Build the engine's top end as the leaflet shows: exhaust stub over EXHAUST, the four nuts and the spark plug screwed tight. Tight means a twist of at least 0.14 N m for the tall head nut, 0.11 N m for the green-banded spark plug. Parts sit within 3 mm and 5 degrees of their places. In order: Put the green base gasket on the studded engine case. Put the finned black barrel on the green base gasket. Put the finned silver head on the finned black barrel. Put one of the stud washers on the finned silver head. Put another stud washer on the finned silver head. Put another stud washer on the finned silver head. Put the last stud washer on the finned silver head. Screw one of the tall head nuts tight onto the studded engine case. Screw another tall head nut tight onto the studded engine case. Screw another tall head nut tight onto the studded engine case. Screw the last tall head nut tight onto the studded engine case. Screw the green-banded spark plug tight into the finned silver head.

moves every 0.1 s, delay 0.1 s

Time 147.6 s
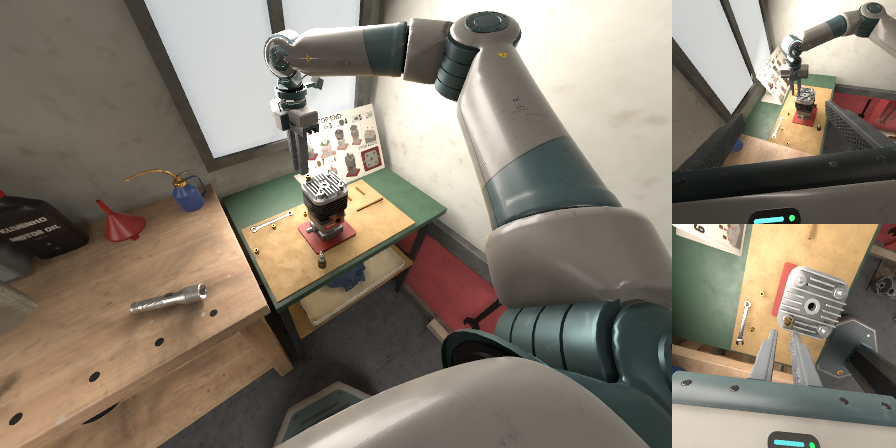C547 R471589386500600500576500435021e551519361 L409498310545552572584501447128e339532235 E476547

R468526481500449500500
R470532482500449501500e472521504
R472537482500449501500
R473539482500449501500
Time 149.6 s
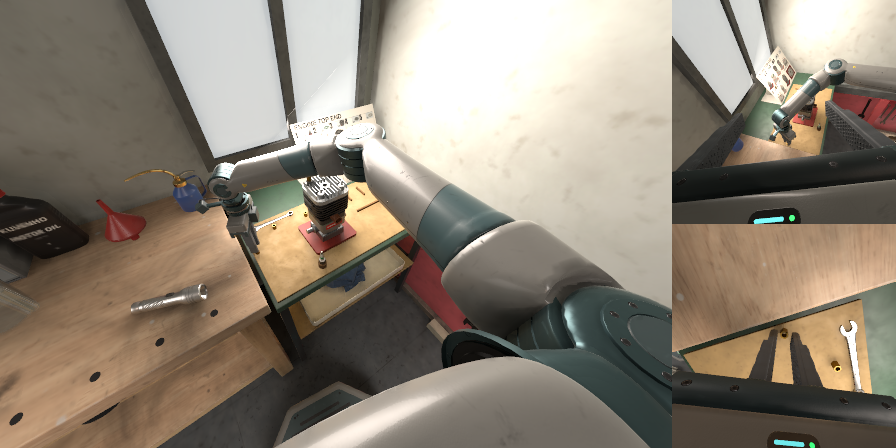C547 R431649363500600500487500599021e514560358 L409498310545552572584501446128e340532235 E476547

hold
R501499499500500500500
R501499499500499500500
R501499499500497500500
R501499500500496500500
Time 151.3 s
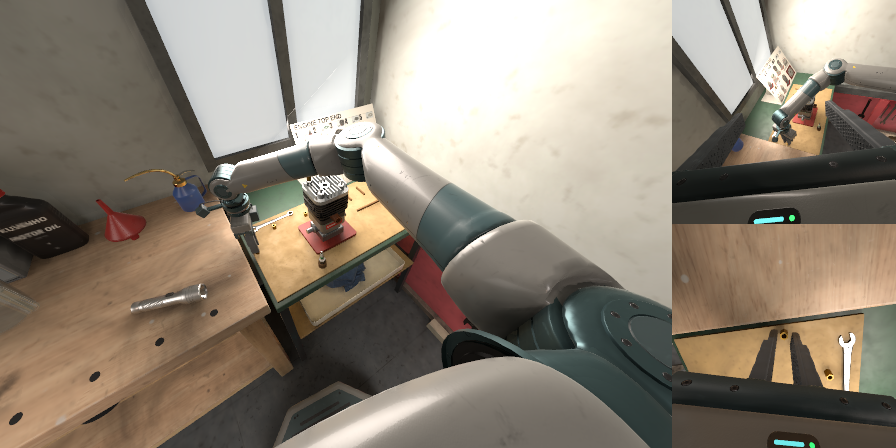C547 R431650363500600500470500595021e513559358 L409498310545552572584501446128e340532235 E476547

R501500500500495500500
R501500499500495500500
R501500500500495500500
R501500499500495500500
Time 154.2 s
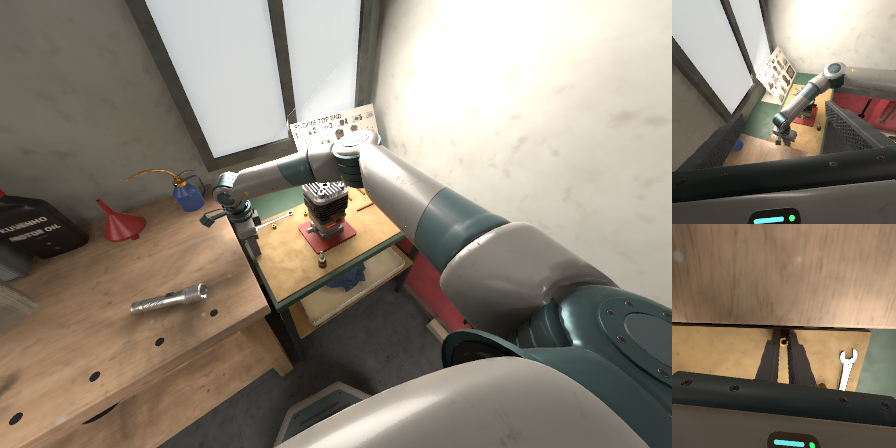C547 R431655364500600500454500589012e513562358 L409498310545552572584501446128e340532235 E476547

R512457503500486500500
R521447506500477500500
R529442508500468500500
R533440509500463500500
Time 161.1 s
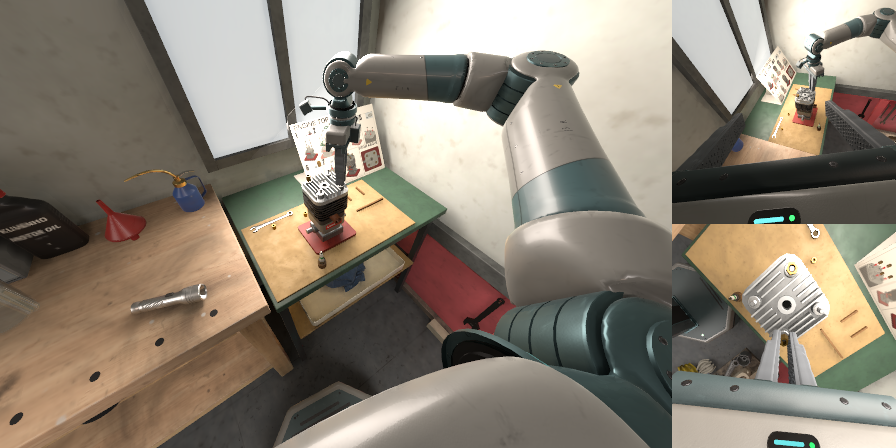C547 R502598385500600500542500591012e583530359 L409498310545552572584501446128e339533235 E476547

R501501500500570500500
R501501499500570500500
R502501499500570500500
R502501499500569500500e499493499
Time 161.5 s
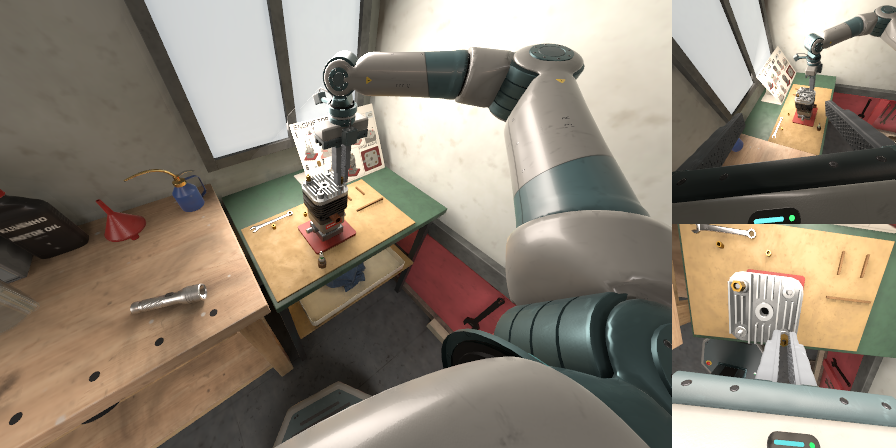C547 R502598385500600500594500535012e583527358 L409498310545552572584501446128e339532235 E476547

R502501499500569500500
R502501499500569500500
R502501499500570500500e497492499
R502501498500570500500
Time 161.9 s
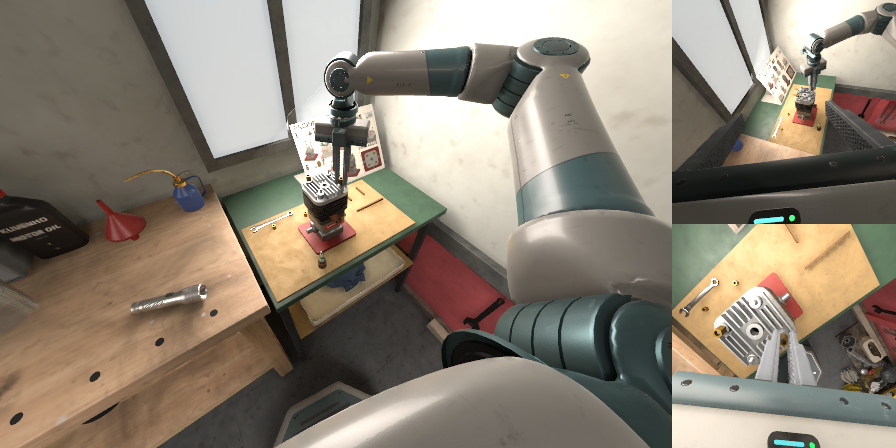C547 R502598385500600500592500460012e583525358 L409498310545552572584501446128e339533235 E476547

R502501498500570500500
R501501498500569500500
R501501498500566500500e496492499
R501501499500548500500
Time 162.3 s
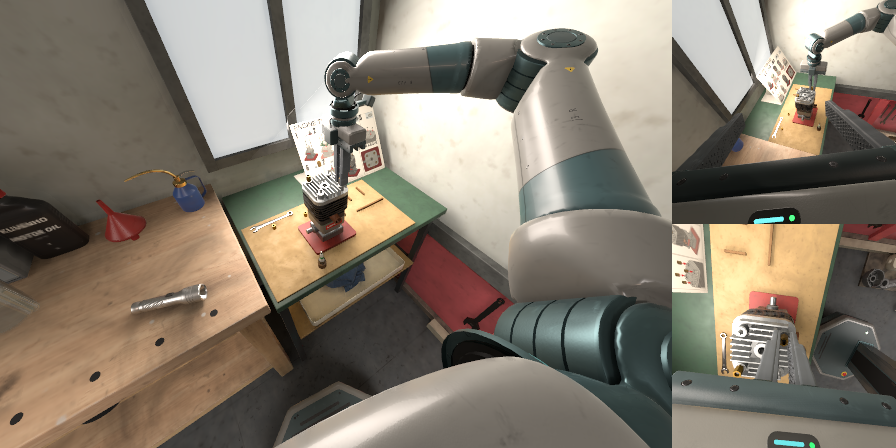C547 R502598385500600500537500407012e583522357 L409498310545552572584501446128e339533235 E476547

R501501499500528500515
R501501499500511500509
R501501499500500500500
R501499499500479500500
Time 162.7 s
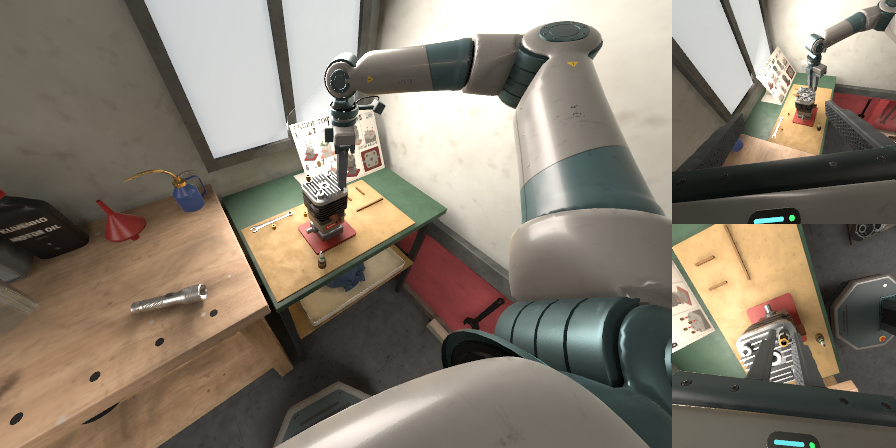C547 R502599385500600500506500400021e583521357 L409498310545552572584501446128e339533235 E476547

R501499499500456500500
R501499499500440500500
R501499499500432500500e497508503
R501499499500430500500
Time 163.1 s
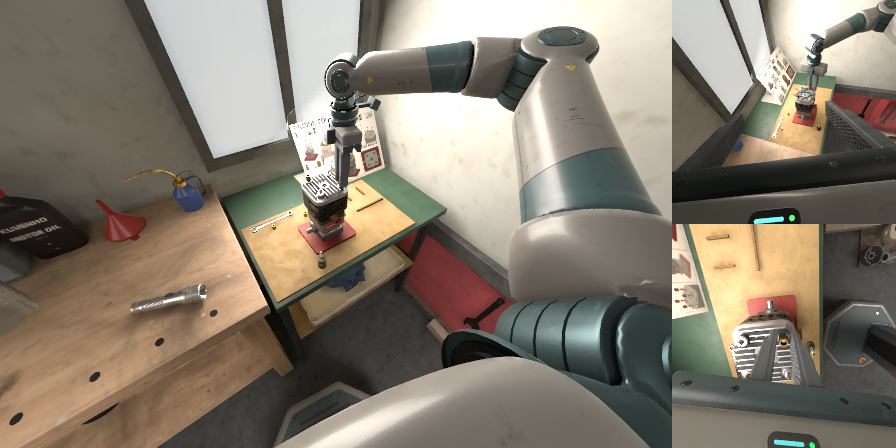C547 R503599385500600500550500414021e583524357 L409498310545552572584501446128e339533235 E476547

R500499499500429500500
R501499499500429500500
R500499499500428500500e499507502
R501499499500428500500
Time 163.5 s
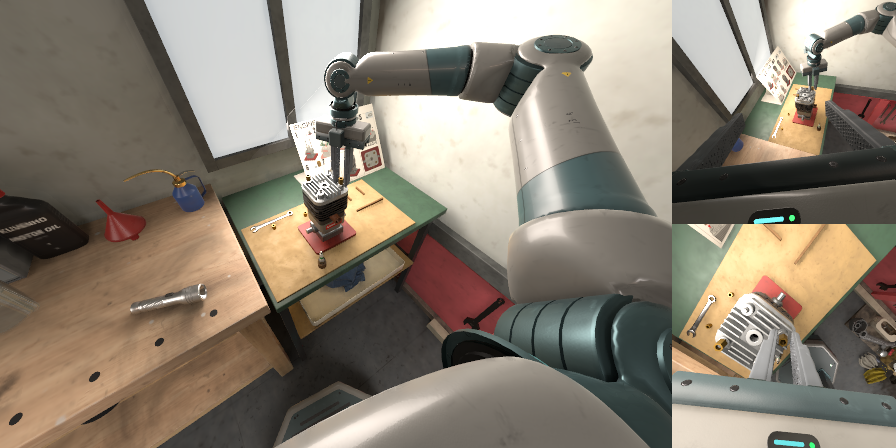C547 R502598385500600500597500476021e583526358 L409498310545552572584501446128e339532235 E476547

R500499499500428500500
R501499499500429500500
R501500499500429501500
R501499499500429501500e499507502
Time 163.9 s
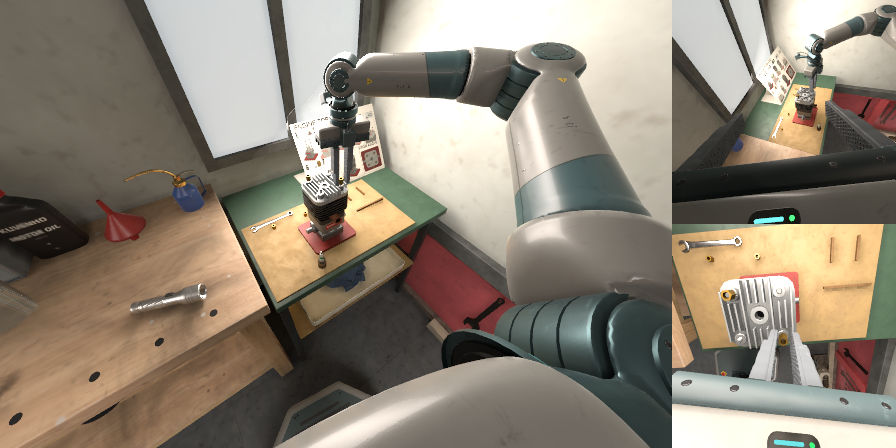C547 R502598385500600500585500553021e583529358 L409498310545552572584501446128e339532235 E476547

R501499499500428500500
R500499499500428500500
R500499499500429500500
R500499499500429500500e497506502
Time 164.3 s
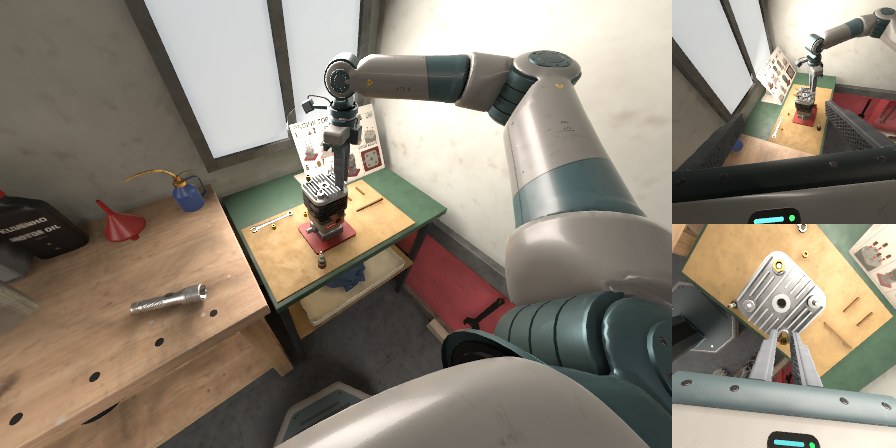C547 R502598385500600500520500598021e583531359 L409498310545552572584501446128e339533235 E476547

R501499499500429500500
R501499499500428500500
R501499499500428500500e500506501
R501499499500429500500
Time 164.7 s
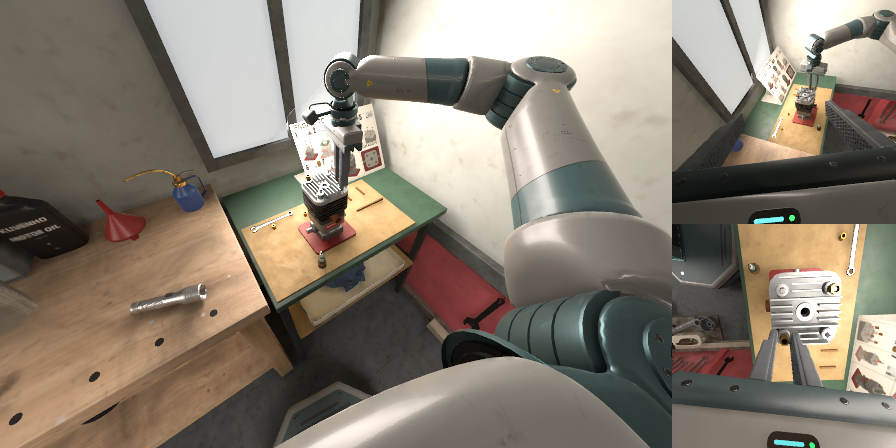C547 R502598385500600500443500582021e584533359 L409498310545552572584501446128e339532235 E476547

R501499499500429500500
R500499499500429500500e497506502
R500499499500428500500
R500499499500428500500
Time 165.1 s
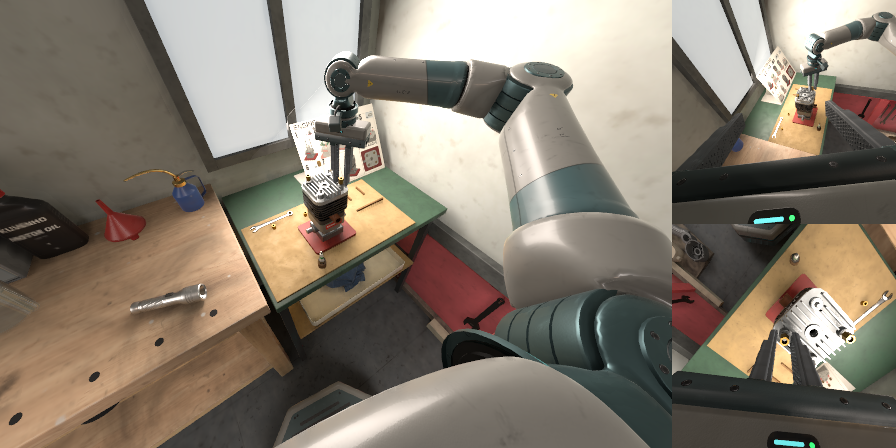C547 R502598385500600500401500516021e584535359 L409498310545552572584501446128e339532235 E476547

R500499499500432500500e496504502
R501499499500451500500
hold
R501500499500489500500
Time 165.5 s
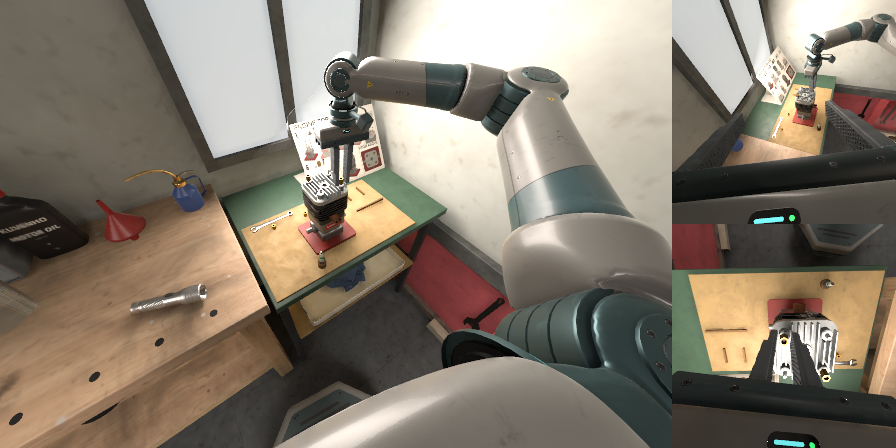C547 R502598385500600500413500450021e584536359 L409498310545552572584501446128e339533235 E476547

hold
hold
hold
hold
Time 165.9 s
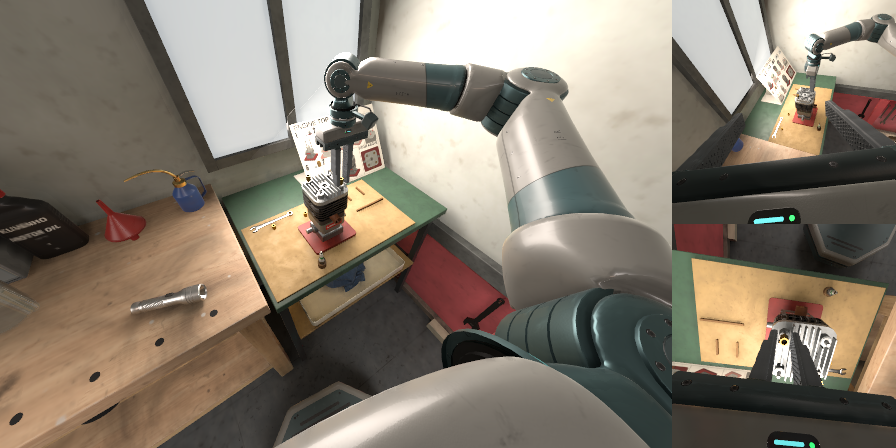C547 R502598385500600500416500445021e584536359 L409498310545552572584501446128e339533235 E476547

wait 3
R500499499
hold
hold
R501499499500500500485
R501499499500504500500
R501499499500523500500
R500499498500544500500
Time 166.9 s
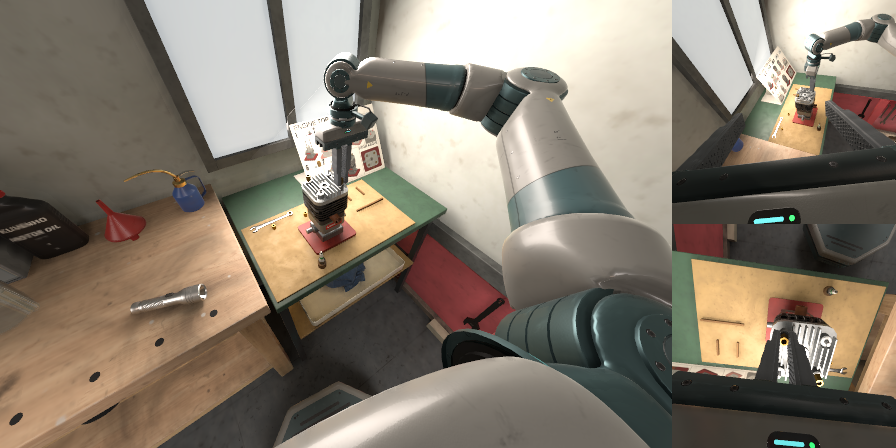C547 R502598385500600500415500448012e583536359 L409498310545552572584501446128e339533235 E476547

R500499499500561500500e497495500
R500499499500568500500
R500499499500571500500
R500499499500571500500
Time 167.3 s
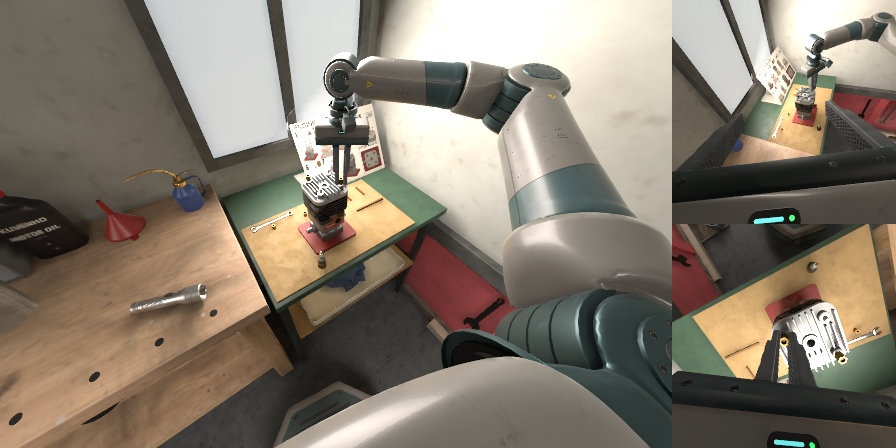C547 R502598385500600500402500520012e583534359 L409498310545552572584501446128e339532235 E476547

R500499499500571500500e497494500
R500499499500571500500
R500499499500572500500
R500499499500572500500
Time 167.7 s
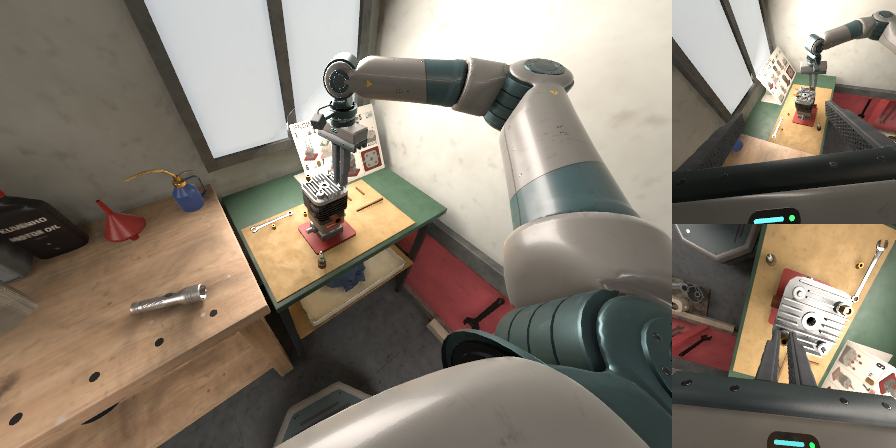C547 R502598385500600500447500585012e583532359 L409498310545552572584501446128e339533235 E476547

R500499499500572500500e499494499
R500499499500571500500
R500499499500571500500
R500499499500571500500e498492499
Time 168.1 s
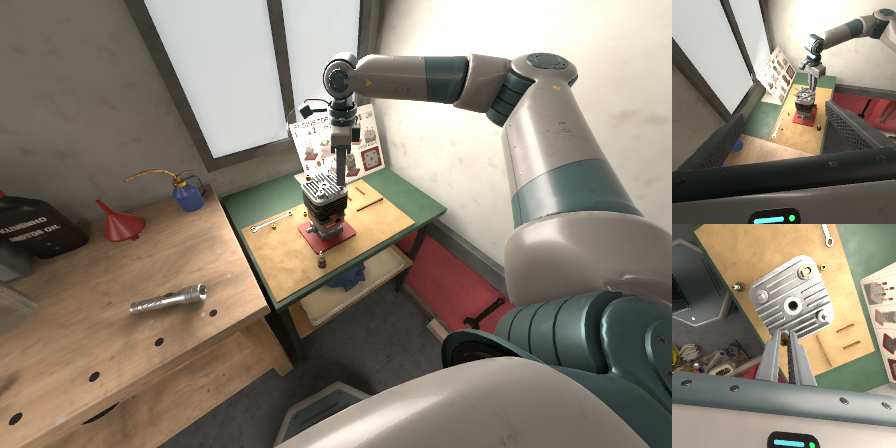C547 R502598385500600500514500599012e583531359 L409498310545552572584501446128e339532235 E476547

R500499499500572500500
R500499498500572500500
R500499498500572500500
R500499499500571500500e498493499
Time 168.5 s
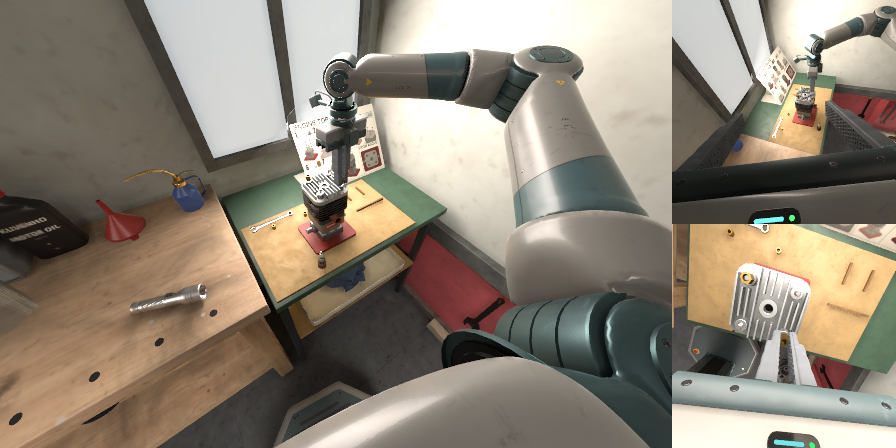C547 R502598385500600500587500550012e583528358 L409498310545552572584501446128e339532235 E476547

R500499499500571500500
R500499498500572500500
R500499498500572500500
R500499499500572500500e497492499
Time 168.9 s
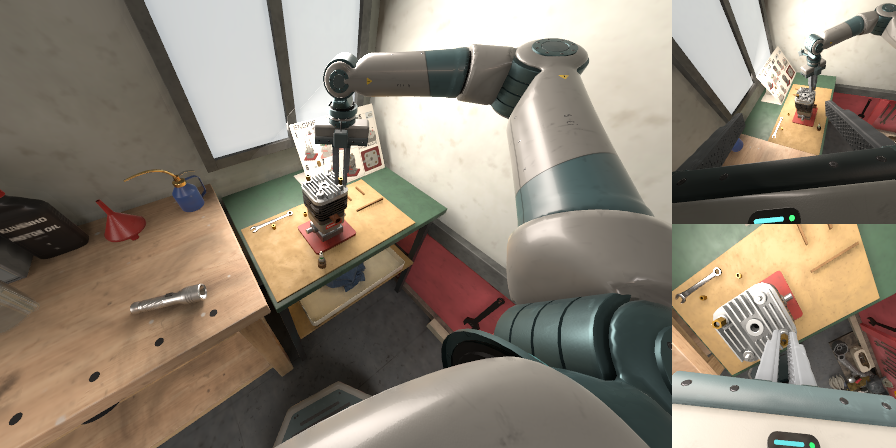C547 R502598385500600500598500481012e583526358 L409498310545552572584501446128e339532235 E476547

R500499499500571500500
R500499498500571500500
R500499499500572500500e495491499
R500499498500568500500
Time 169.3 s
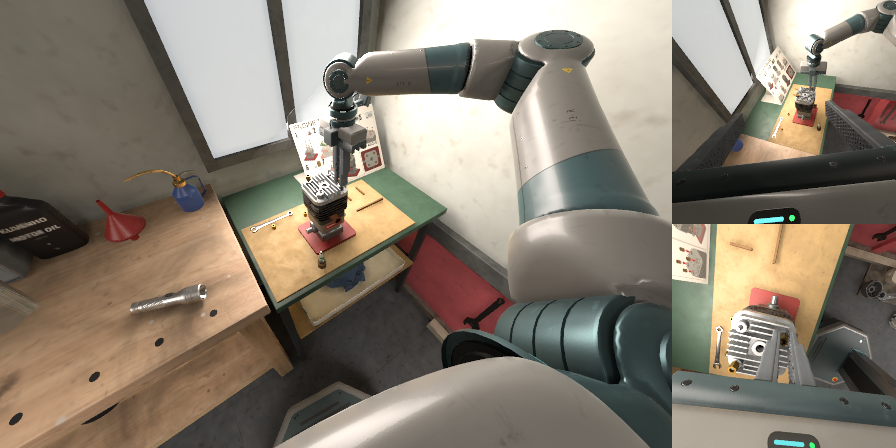C547 R502598385500600500546500411012e582523357 L409498310545552572584501446128e339533235 E476547

R500499498500550500500
R500499499500528501514
R500499499500511501509
R500499499500499500500
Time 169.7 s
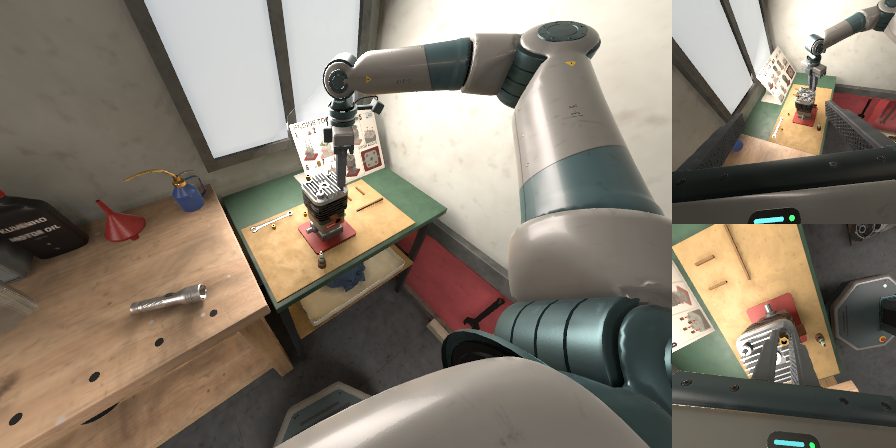C547 R502598385500600500504500400021e582521357 L409498310545552572584501446128e339532235 E476547

R501499499500478500500
R501499499500456500500
R502499499500440500500e500507502
R502499499500432500500
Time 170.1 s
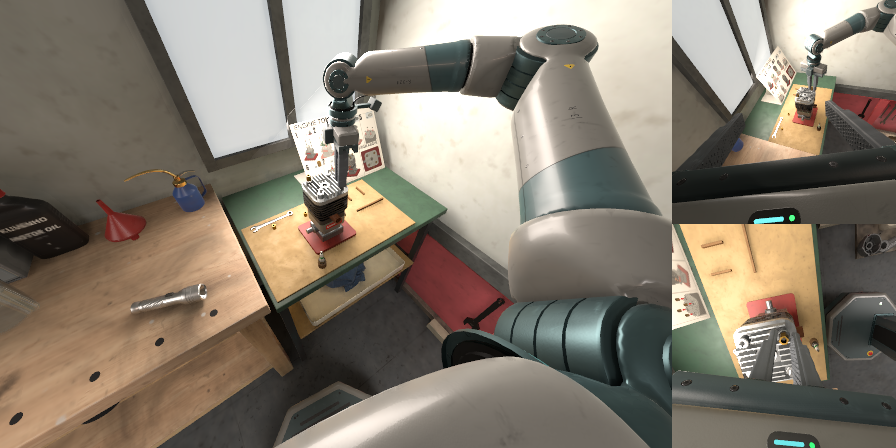C547 R502598385500600500541500409021e583523357 L409498310545552572584501446128e339532235 E476547

R501500499500430500500
R500500499500429500500
R501499499500429500500e497508503
R501499499500428500500
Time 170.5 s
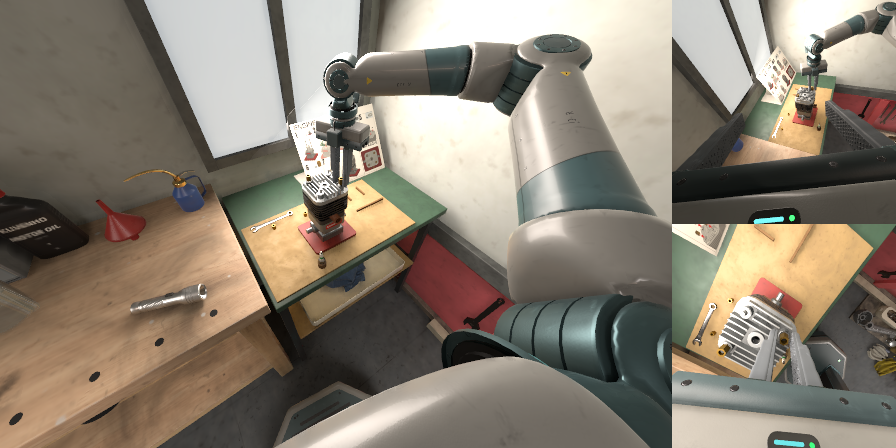C547 R502598385500600500594500465021e583526358 L409498310545552572584501446128e339532235 E476547

R501499499500428500500
R501499499500428500500
R501499499500429500500e499507502
R500500499500429501500
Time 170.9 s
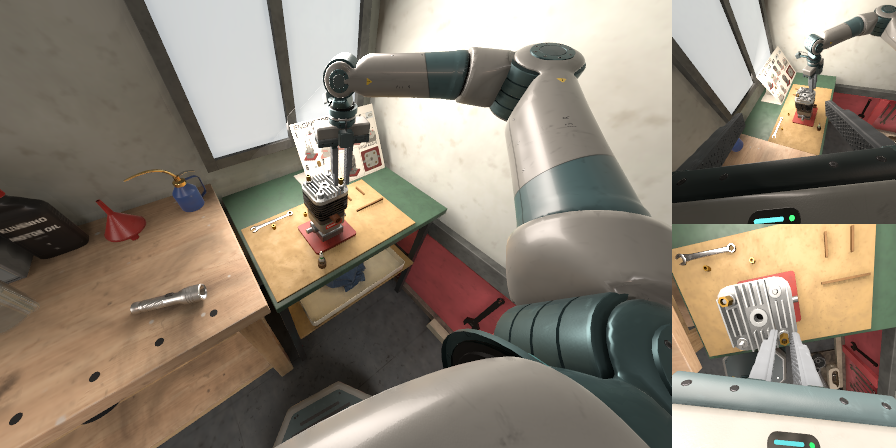C547 R502598385500600500590500544021e583528358 L409498310545552572584501446128e339532235 E476547

R500499499500429501500
R501499499500429500500
R501499499500428500500e498507502
R501500499500428500500
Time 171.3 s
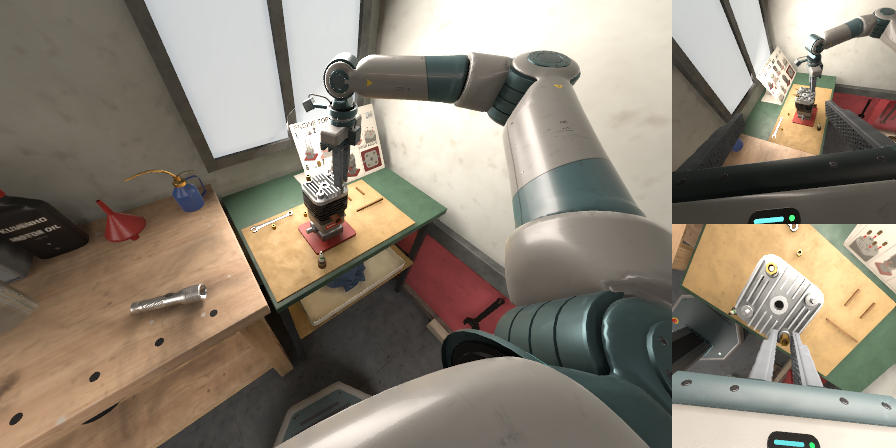C547 R502599385500600500531500595021e583531359 L409498310545552572584501446128e339533235 E476547

R500499499500428500500
R501499499500429500500e497506502
R501499499500429500500
R501499500500429500500
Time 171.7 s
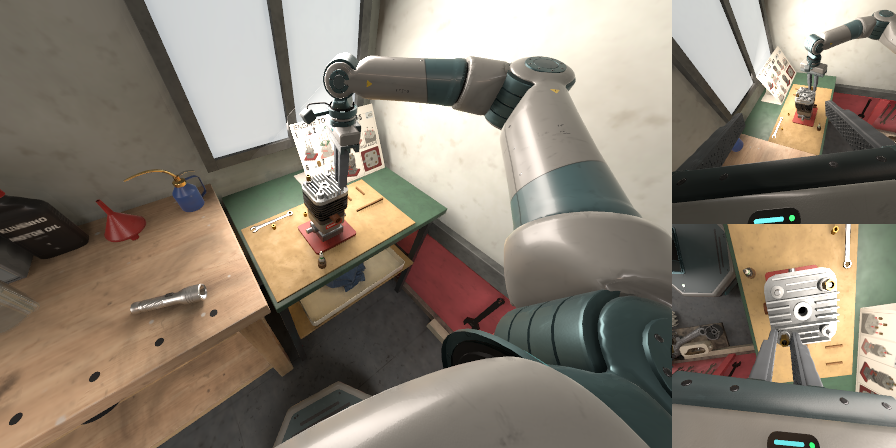C547 R502598385500600500453500588021e583532359 L409498310545552572584501446128e339532235 E476547

R501499499500429500500e499504501
R501499499500429500500
R501499499500428500500
R500499499500428500500
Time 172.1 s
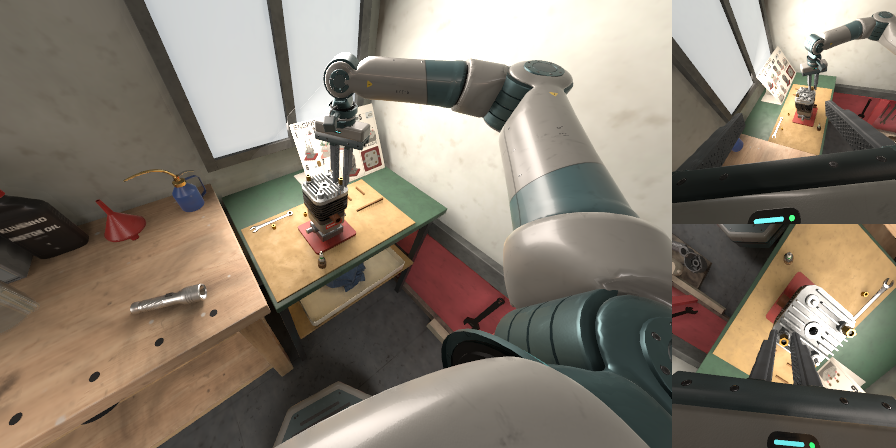C547 R502598385500600500404500527021e584534359 L409498310545552572584501446128e339532235 E476547

R501500499500428500500
R501500499500432500500e499504501
R501499499500451500500
hold
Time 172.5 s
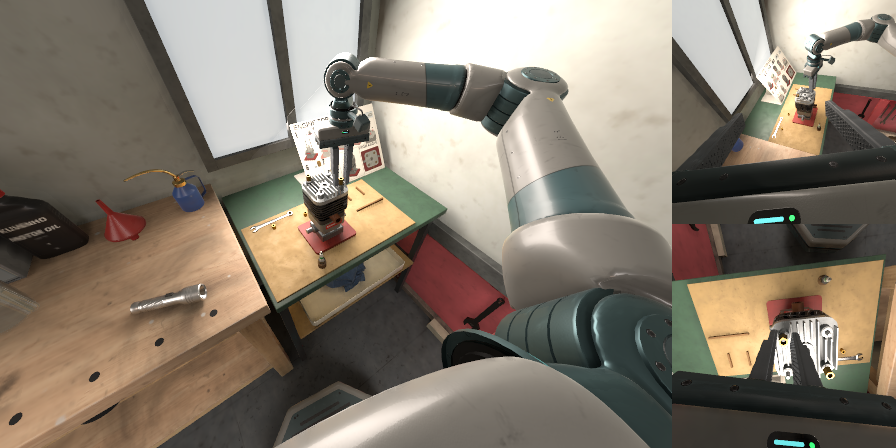C547 R502598385500600500411500455021e584536359 L409498310545552572584501446128e339532235 E476547

R500499499500489500500
hold
hold
hold
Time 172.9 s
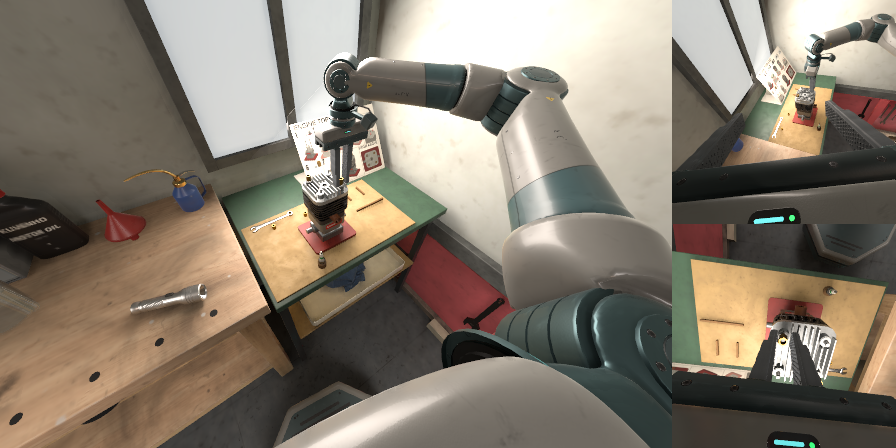C547 R502598385500600500416500446021e583536360 L409498310545552572584501446128e339532235 E476547

hold
R501499500500501500485
R501499500500504500500
R501499500500523500500
R501499499500544500500
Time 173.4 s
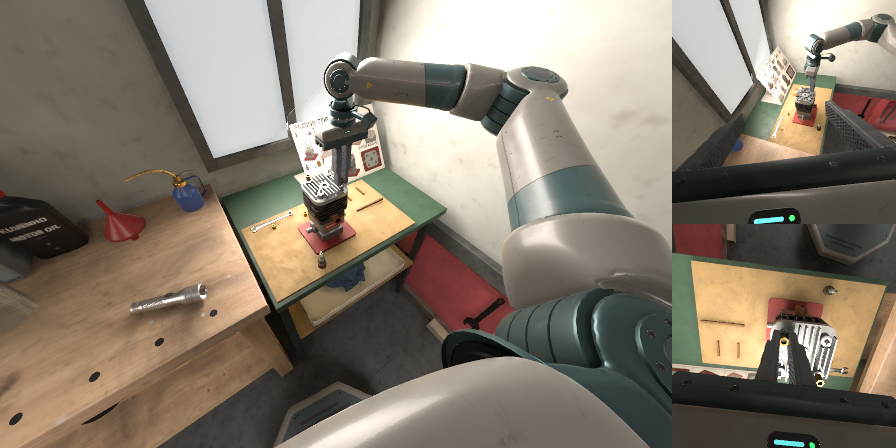C547 R502598385500600500412500452012e583536360 L409498310545552572584501446128e339533235 E476547

R501499499500560500500
R501499499501568500500e498496500
R501499499500570500500
R501499499500571500500
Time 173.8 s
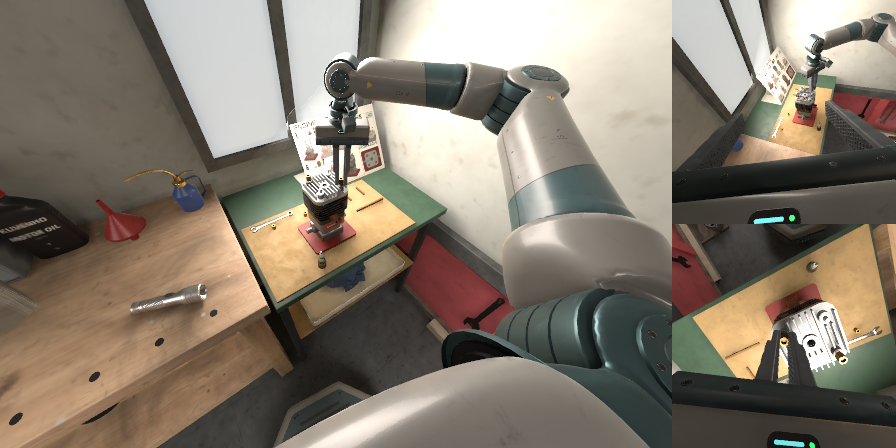C547 R502599385500600500402500521012e584535359 L409498310545552572584501446128e339533235 E476547

R501499499500571500500e497494500
R501499499500572500500
R501499499500572500500
R501499499500572500500e496493500
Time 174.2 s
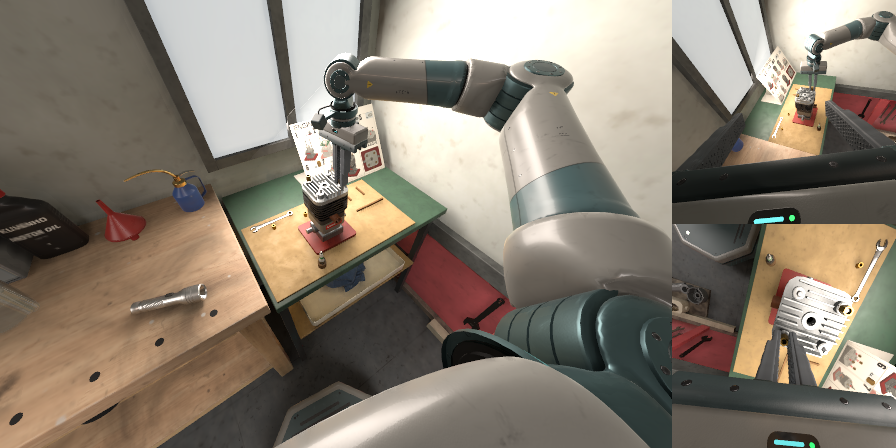C547 R502599385500600500447500585012e584533359 L409498310545552572584501446128e339533235 E476547

R501499499500571500500
R501499499500571500500
R501499499500571500500
R501499499500572500500e496494500
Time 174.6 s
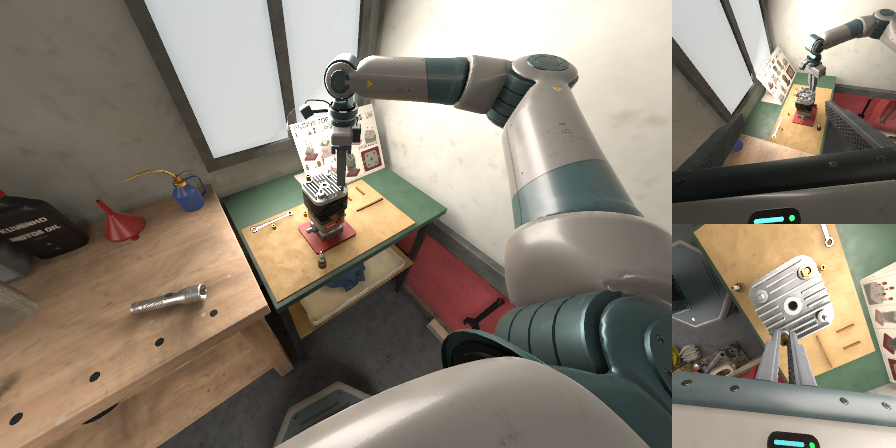C547 R502599385500600500525500597012e584531359 L409498310545552572584501446128e339533235 E476547

R501499499500572500500
R501499499500572500500
R501499499500571500500e497491499
R501499499500571500500
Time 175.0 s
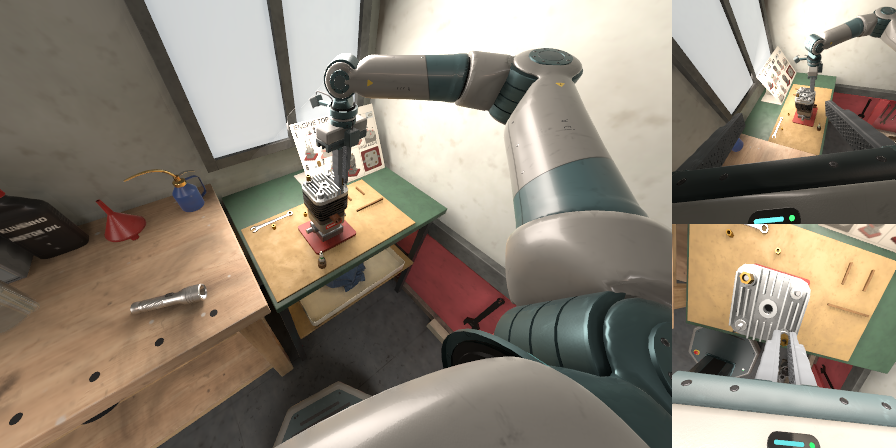C547 R502599385500600500587500549012e583529358 L409498310545552572584501446128e339532235 E476547

R501499499500571500500
R501499499500572500500
R501499499500572500500e497493499
R501499499500572500500
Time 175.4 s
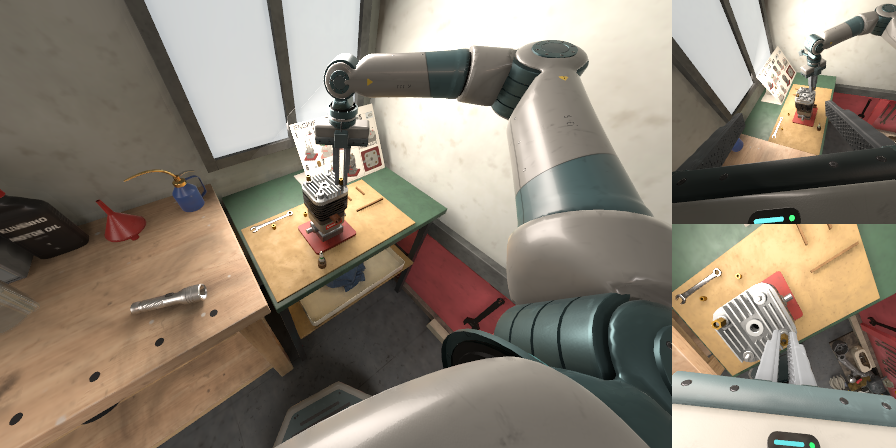C547 R502599385500600500596500471012e583526358 L409498310545552572584501446128e339533235 E476547

R500499499500571500500
R500500499500571500500e496491499
R500500499500571500500
R501500499500568500500
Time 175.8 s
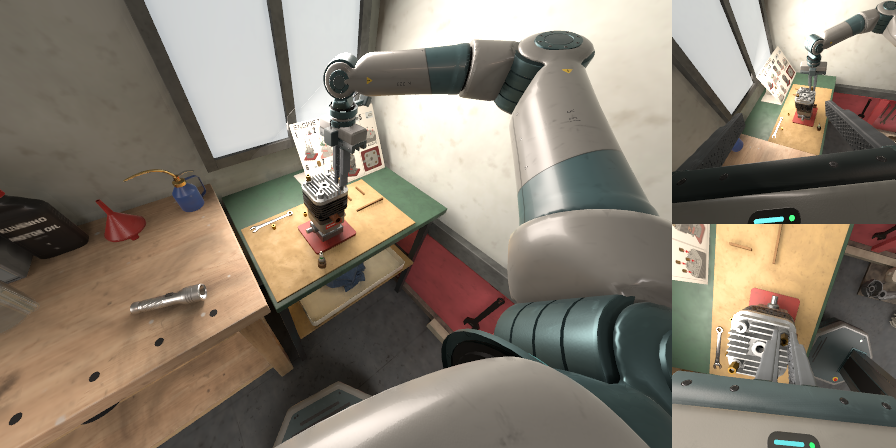C547 R502599385500600500546500411012e582523357 L409498310545552572584501446128e339532235 E476547

R501499499500549500500
R501499499500528500515
R501499499500511500509
R501499499500500500500
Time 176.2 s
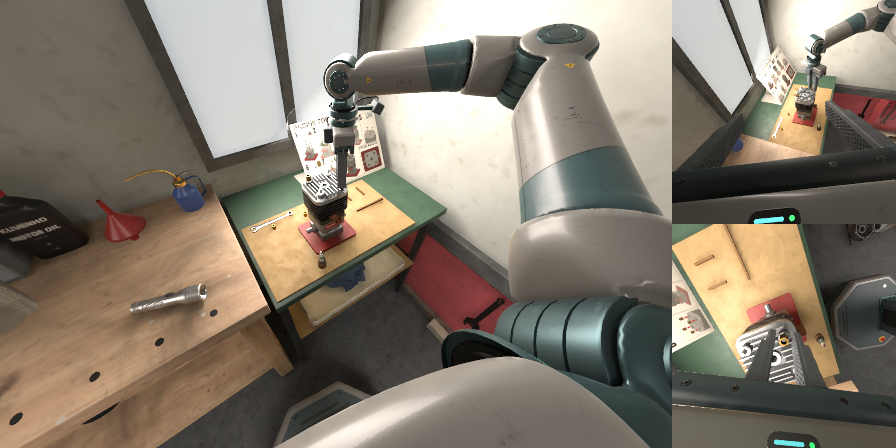C547 R502599385500600500504500400021e582522357 L409498310545552572584501446128e339533235 E476547

R501499499500478500500
R501499499500456500500e498505502
R500499499500440500500
R500500499500432500500
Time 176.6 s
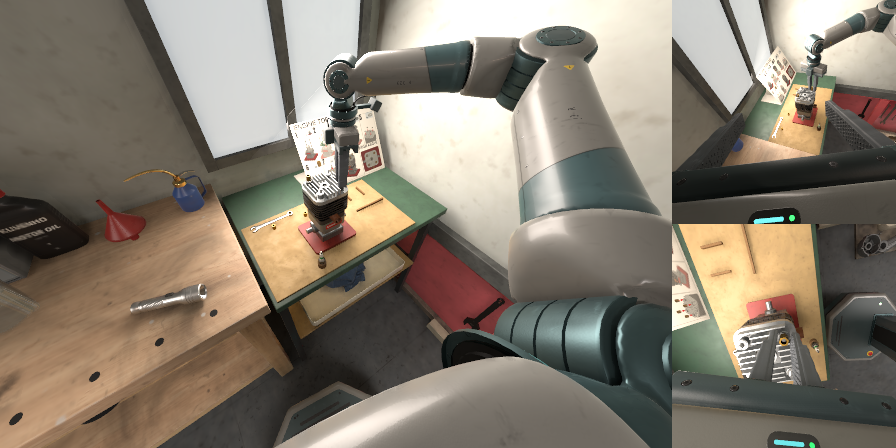C547 R502599385500600500541500409021e582523357 L409498310545552572584501446128e339532235 E476547

R500500499500430500500
R501499499500429500500e500508502
R501499499500429500500
R501499499500428500500
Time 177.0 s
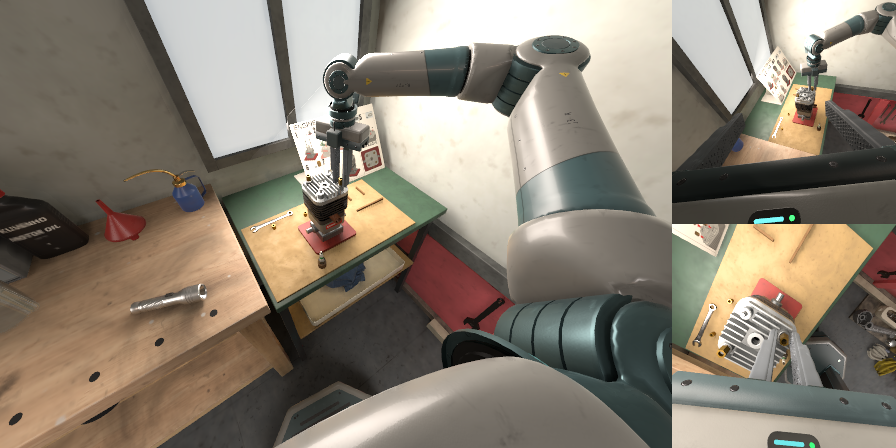C547 R502599385500600500594500465021e583526358 L409498310545552572584501446128e339532235 E476547

R501499499500428500500
R501499499500428501500e499507502
R501500499500429500500
R500499500500429500500
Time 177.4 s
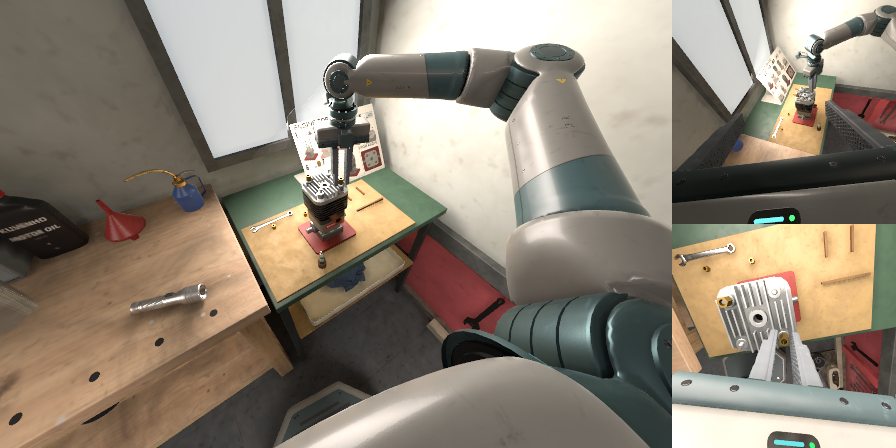C547 R502599385500600500590500544021e583528358 L409498310545552572584501446128e339532235 E476547

R500499499500429500500
R501499499500428500500
R501499499500428500500e498507502
R501499499500428500500
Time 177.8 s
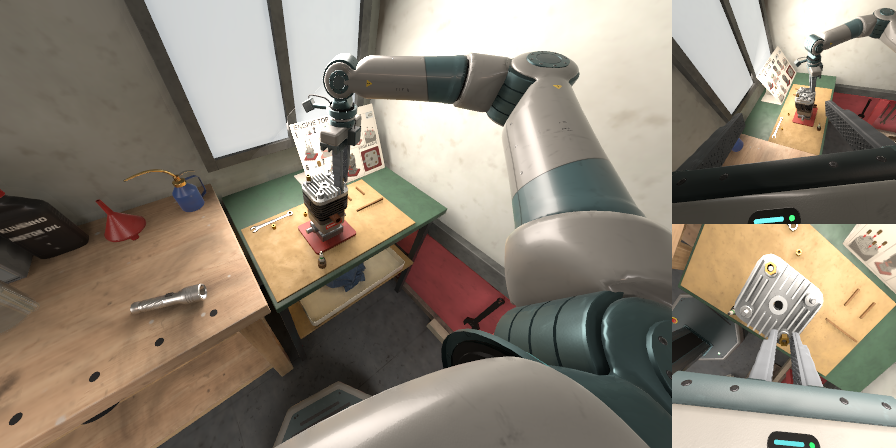C547 R502599385500600500531500595021e583531359 L409498310545552572584501446128e339532235 E476547

R501499499500429500500
R501500499500429500500e498507502
R501500499500429500500
R501499500500429500500
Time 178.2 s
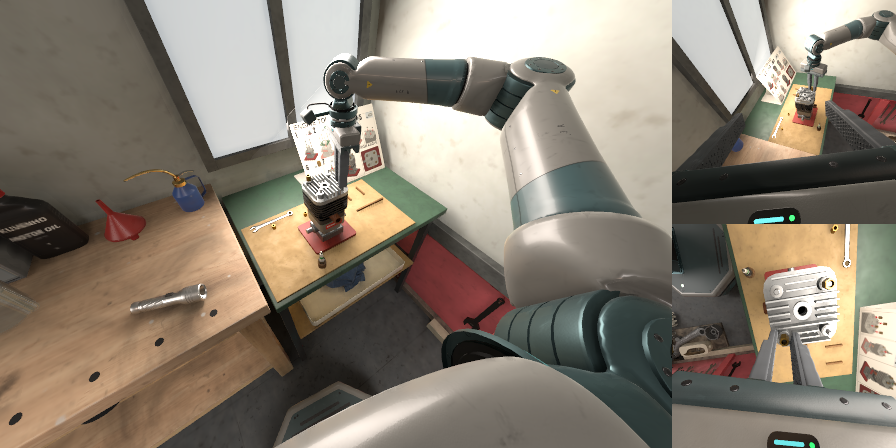C547 R502599385500600500453500588021e584533359 L409498310545552572584501446128e339532235 E476547

R501499499500429500500e499504501
R501499499500428500500
R500499499500428500500
R500499499500428500500
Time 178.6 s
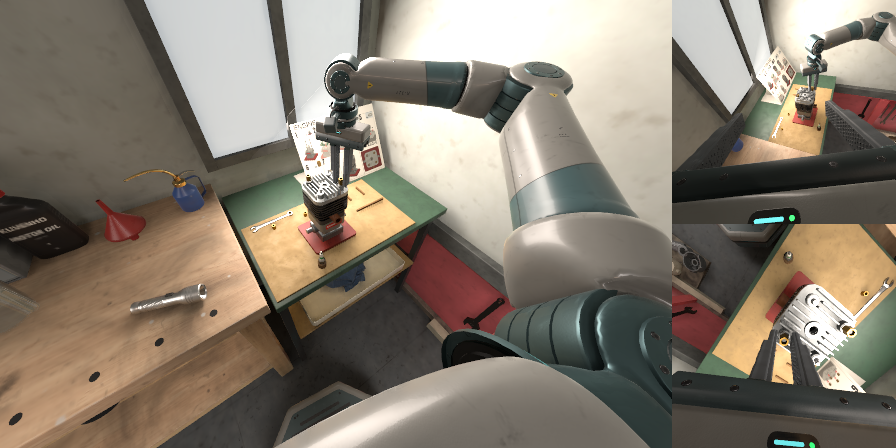C547 R502599385500600500404500527021e584534359 L409498310545552572584501446128e339532235 E476547

R501499499500429500500e496505502
R501499499500432500500
R501499499500451500500
hold
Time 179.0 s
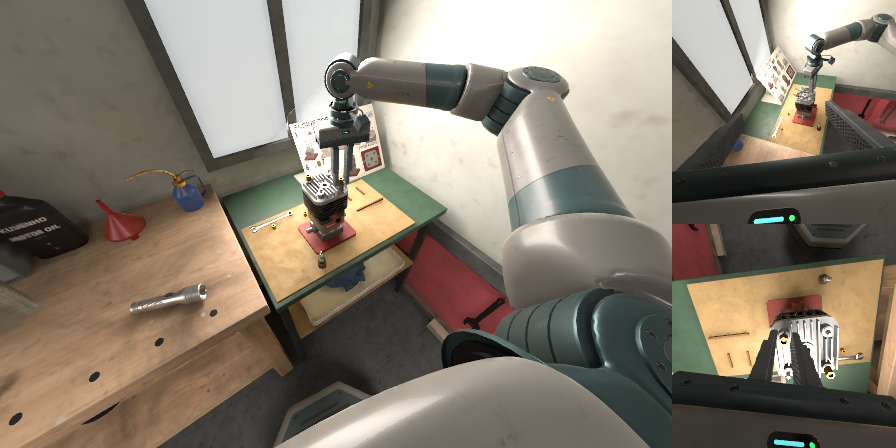C547 R502599385500600500411500455021e584536359 L409498310545552572584501446128e339532235 E476547

R501499499500489500500
hold
hold
hold
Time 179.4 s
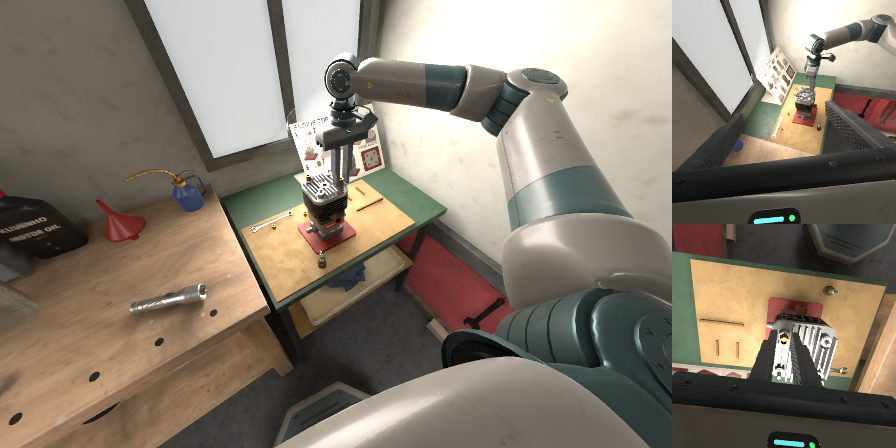C547 R502599385500600500416500446021e584536360 L409498310545552572584501446128e339532235 E476547

hold
R500500499500501500485
R500500500500504500500
R500500500500523500500
R500499500500544500500
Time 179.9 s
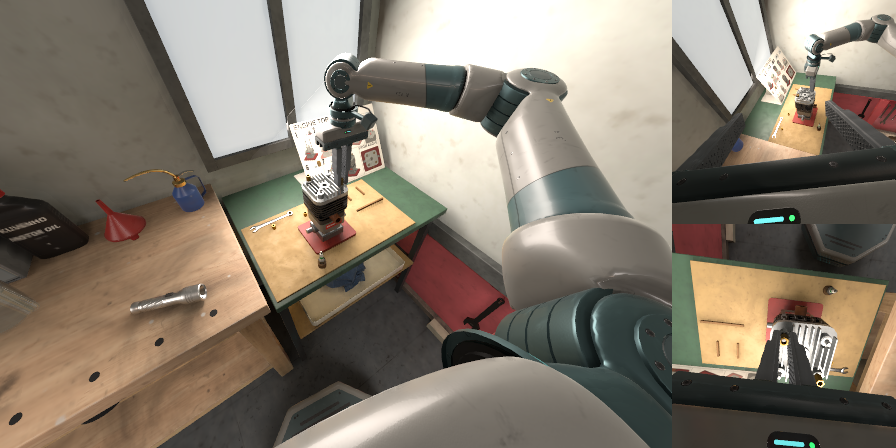C547 R502599385500600500412500452012e583536360 L409498310545552572584501446128e339532235 E476547

R500500500500560500500e498495500
R500500500500568500500
R500500499500571500500
R501500499500571500500
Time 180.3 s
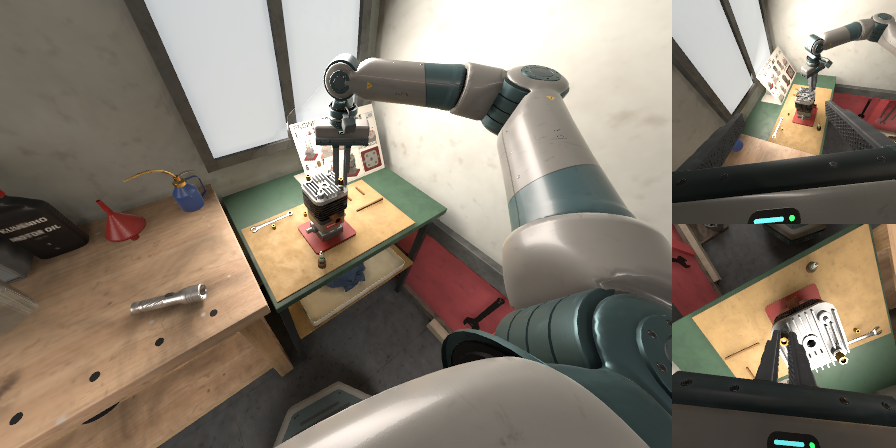C547 R502599385500600500402500521012e583535360 L409498310545552572584501446128e339533235 E476547

R501500499500571500500e497495500
R501500499500571500500
R501500499500572500500
R501500499500572500500e496493500
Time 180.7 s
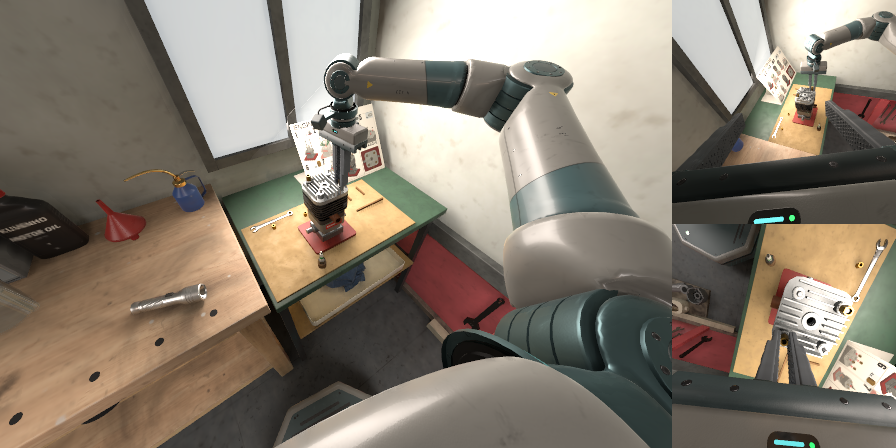C547 R502599385500600500447500585012e584533359 L409498310545552572584501446128e339532235 E476547

R501500499500572500500
R501500499500571500500
R501500499500571500500
R501500499500571500500e496493500
